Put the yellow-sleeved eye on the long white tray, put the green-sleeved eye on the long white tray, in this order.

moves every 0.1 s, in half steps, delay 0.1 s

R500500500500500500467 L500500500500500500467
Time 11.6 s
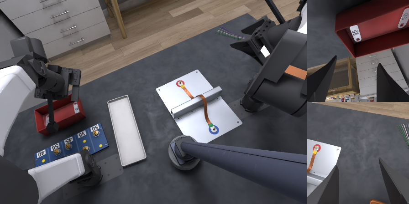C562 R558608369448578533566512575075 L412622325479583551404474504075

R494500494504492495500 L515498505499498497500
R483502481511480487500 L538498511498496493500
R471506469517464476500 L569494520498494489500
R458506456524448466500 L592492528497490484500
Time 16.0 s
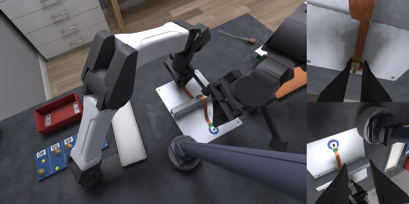C562 R540617300464593503414468459042 L521643345495596529410509456016

L505520504501500498494
hold
L500518500
L500506500
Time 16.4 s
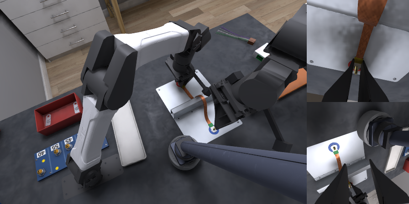C562 R540617300464593503414468459042 L522643345497595530411510457014

L500492500499500502495
L499478504
L504468501497500501500
L504464501496500499500
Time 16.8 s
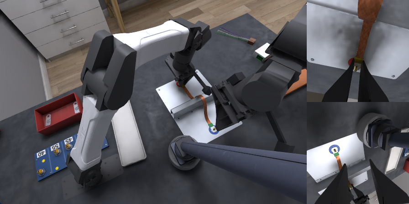C562 R541616300464593503414468459042 L521640345496596529411510456014

L498464499492500497500
L484468503487496489500
R497500497500500500500 L466474507481490483500
R501518498499500489500 L454480511477486475500
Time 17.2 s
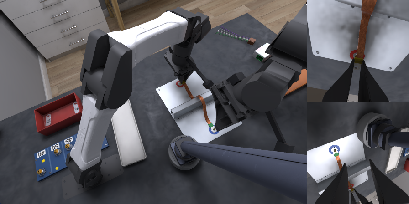C562 R540617300464593503414468460042 L520635346500597523412511454014

R507536498500500477500 L448484510476484473500
R512552502499500466500 L451488506478486473500
R516558503499500461500 L461492503482490479500
R516560501497500459500 L476494502488494485500
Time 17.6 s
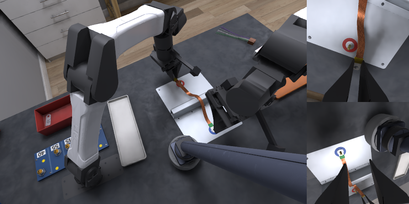C562 R542623301477597504410481461042 L512633348512599511418516445014

R517562500497500459500 L487496502
R518562502497498461500
R520558503496498463500
R516540501497498473500
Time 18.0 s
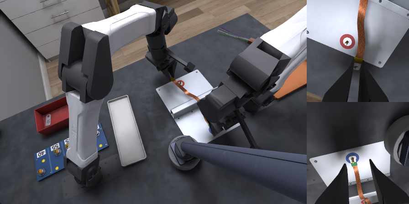C562 R544634301503600505408504461042 L510633348516598508420517443014

hold
R505508498496500492500
hold
hold
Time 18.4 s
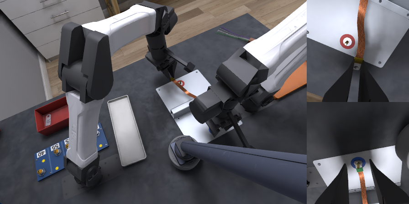C562 R545637302509599504408510461042 L510633348516598508420517443014

R495504515502498501500
R489506532504496499500
R487510544506496500500
R488510547506496500500
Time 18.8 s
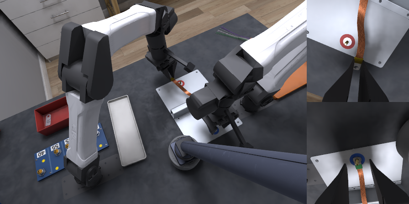C562 R543637305509599506409510460042 L510633348516598508420517443014

R495508534506496500500
R497504520
hold
hold
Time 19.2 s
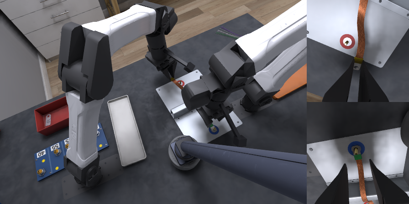C562 R542638310508599508409511459042 L510633348516598508420517443014

R502518501502500494494
R499532497503500491500
R498536499503500491494
R498528499
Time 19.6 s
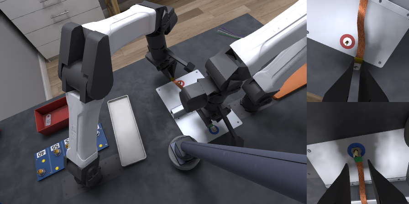C562 R542642309512599510410515459030 L510633348516598508420517443014

R500522500501500498497
R500520500501500498494
R500518500501500498495
R502516501
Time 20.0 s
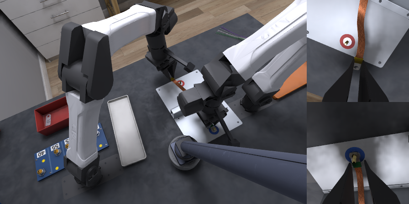C562 R541644309512599510410515459022 L510633348516598508420517443014

R503518503501500498494
hold
R506516500501500496494
hold
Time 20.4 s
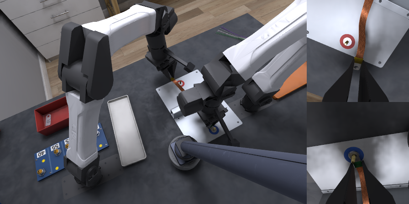C562 R542644309512599510410515458014 L510633348516598508420517443014

R500514500
R500504500
R501490498500502500495
R500474500499502502500
R496462499500502506500
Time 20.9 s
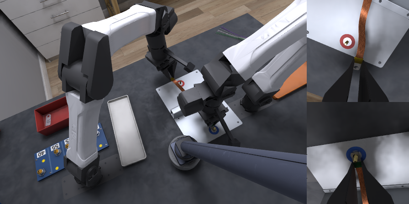C562 R543643309513599510410516459014 L510633348516598508420517443014

R494456498502500511500
R494458498506500515500
R496470499
R498484499504500506500
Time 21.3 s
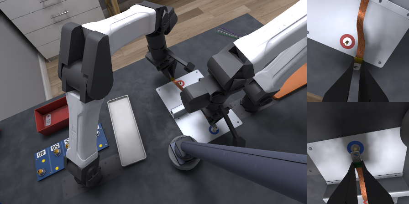C562 R542636309507599512410511459014 L510633348516598508420517443014

hold
hold
R489474502497496509500 L481478500504498489500
R475452506493490519500 L461460503505496480500
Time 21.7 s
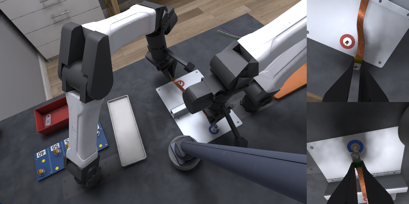C562 R542636309507599512409511459014 L510633348516598508420517443014

R456434512488482530500 L437444510507494473500
R440430520484478533500 L426440519510496470500
R421438528481480531500 L414448529514500473500
R400448531479484529500 L407458538514506477500
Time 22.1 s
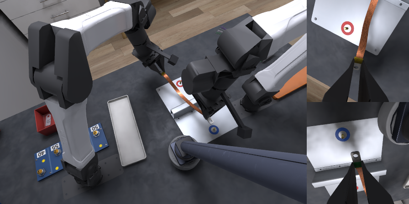C562 R533625311489599501414491449014 L497624351532594514426533442014

R386458528480494527500 L403468541514510484500
R379468519484502522500 L403476534515510488500
R377478502488508517500 L406482522513512494500
R374488486491510514500 L407486506511512498500
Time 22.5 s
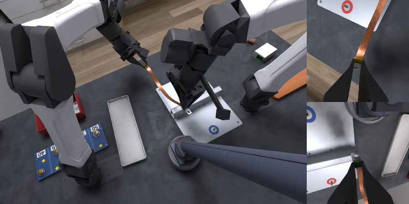C562 R516619314477597492417476450014 L483621357539590518426542448014

R376494472495514509500 L408492489509514499500
R382498461497514508500 L414496474508514501500
R392498444501514504500 L423502459505514504500
R403500431505514504500 L433506443506512508500
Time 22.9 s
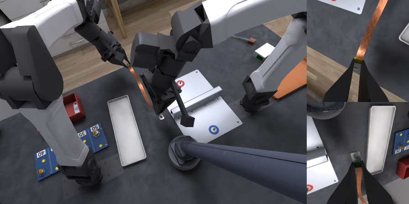C562 R496618308472596491414471458014 L467620355540590519421544457014

R415504416508514503500 L447510427507510511500
R428508401512514502500 L458512413508508513500
R442512391515516499500 L471514405511506518500
R456516389518516496500 L482516405512506521500
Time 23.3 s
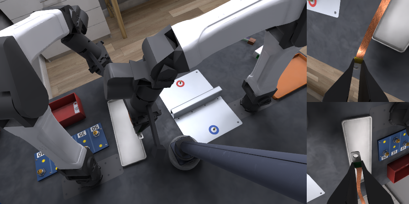C562 R482619295470595499411471465014 L459622342535592520416540463014

R471520401519514494500 L489518416513502524500
R484522423520512492500 L498518432514502522500
R495516452515508493500 L504514459511502517500
R500508475 L502508482
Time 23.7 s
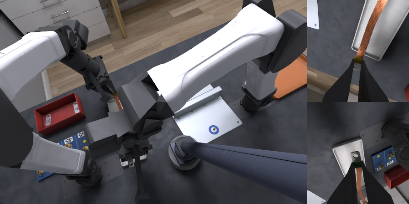C562 R477622280473596512407478470014 L457625328523594525411531467014

hold
hold
hold
R500508500505500498500 L499516502504500508500
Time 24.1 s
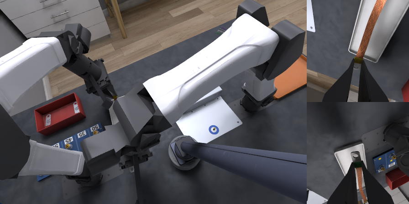C562 R478622278475596514407480470014 L457625327521594526410529468014

R501518503510502495500 L499536502506498519500
R506530506516502491500 L499554502507498528500
R509536510518502489500 L501564503508498532500
R509536510519500488500 L501562504509498530500
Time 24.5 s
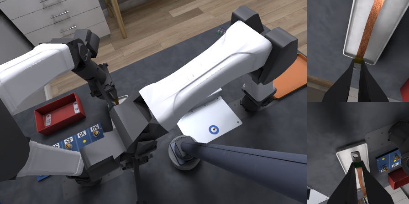C562 R479627279479595522406486470014 L457633327508595529407518468014

R508534507517500489500 L501556503505500527500
R507526505511500491500 L499542502504500518500
R505518504508502494500 L500530500
R502508501 L500524500
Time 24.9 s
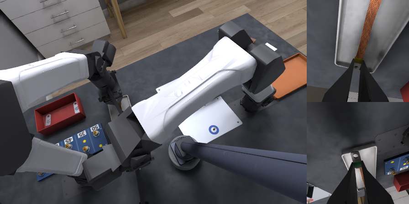C562 R480632280485594530405494469014 L457641327496595532406507468014

R498504499 L501522498499500502513
R498502499500500500500
hold
L500504500500500500500
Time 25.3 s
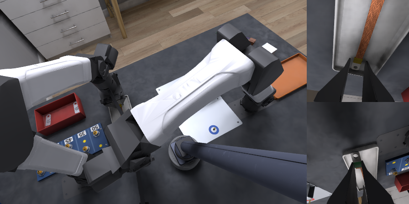C562 R480632281485594530405495469014 L457643327496595532406507468027

hold
L503504499
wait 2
L499478504
L495448507500502500500
L485410512503508503500
R499504502504500499500 L468386514509512505500
R493504519519498500500 L435392509512518508500
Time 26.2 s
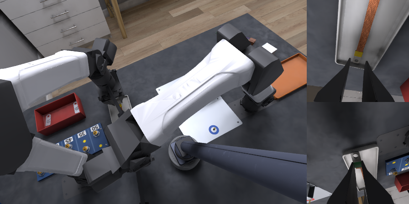C562 R480632280485594530405495469014 L455634328495595532405505470027

R489506538534498499500 L404412501513520513500
R486514548537498498500 L383436495513522517500
R486526548529498495500 L375450495514524520500
R488532540511498493500 L371456493514522522500
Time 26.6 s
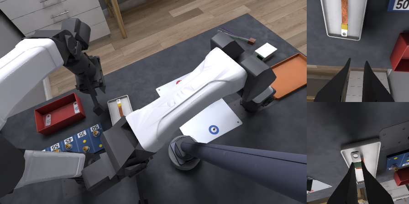C562 R478633286485589543405499468014 L442621329493592539402501480027

R490534535491500490500 L372460492512520521500
R492534529469502485500 L389466491509516518500
R498532518452502479500 L414472491507510515500
R498520506446502479500 L447480494
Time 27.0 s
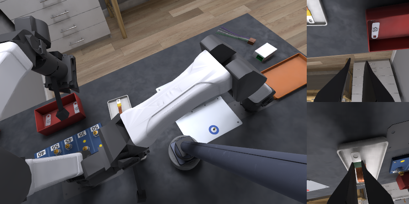C562 R477639291490590541406504467014 L420615328487588546401490492027

R497510497447502482500 L473488497
R498506493460502486500
R501510496472502488500
hold
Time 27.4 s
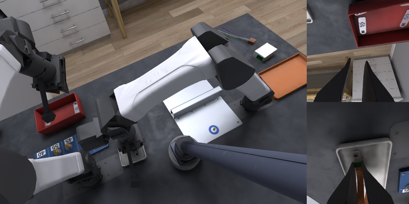C562 R477641291504599511406507467014 L414613327485587547401486494027

hold
R497514501498500499500
hold
hold
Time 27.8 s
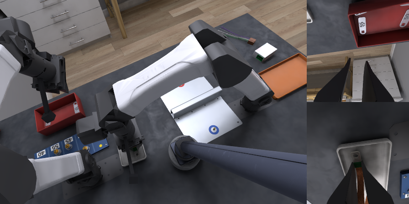C562 R477642290505600507406507467014 L414613327485587547401486494027

hold
R499508502501500498513
hold
R499506504
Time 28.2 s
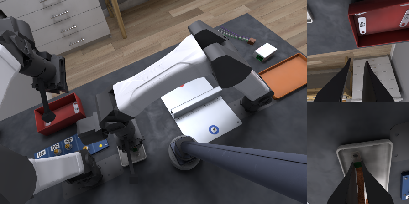C562 R477643290506600507406508467025 L414613327485587547401486494027

hold
R499502502
R500488500
R500468500
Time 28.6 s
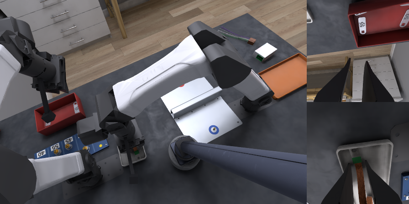C562 R477642290505600507406508467027 L414613327485587547401486494027

R499440504499500504500
R500416506499500510503
R511398512495500521500
R520388522490500530520
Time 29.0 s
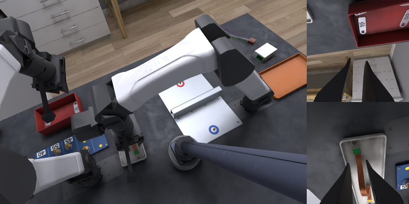C562 R477633291503600506406505467030 L414613327485587547401486494027

R536392538486500535500
R546406550483500536510
R552434552483500532500
R550458545485500526500
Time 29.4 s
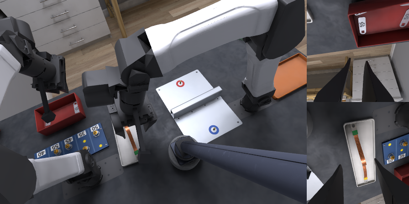C562 R483615297483598497407483468060 L414613327485587547401486494027

R535480527490500518500
R519490513
hold
R501498504
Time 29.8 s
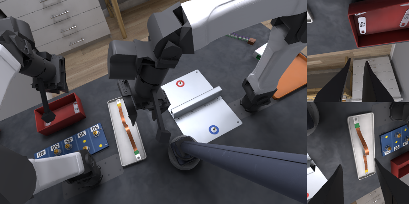C562 R488612301474596492409472469060 L414613327485587547401486494027

hold
hold
hold
hold
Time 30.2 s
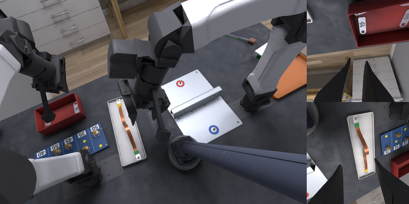C562 R488612302474596492409473469060 L414613327485587547401486494027

hold
hold
hold
hold
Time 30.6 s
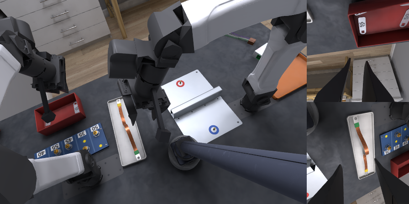C562 R488612302474596492409473469060 L414613327485587547401486494027

hold
hold
hold
hold
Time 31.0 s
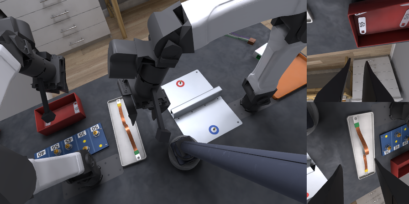C562 R488612302474596492409473469060 L414613327485587547401486494027

done
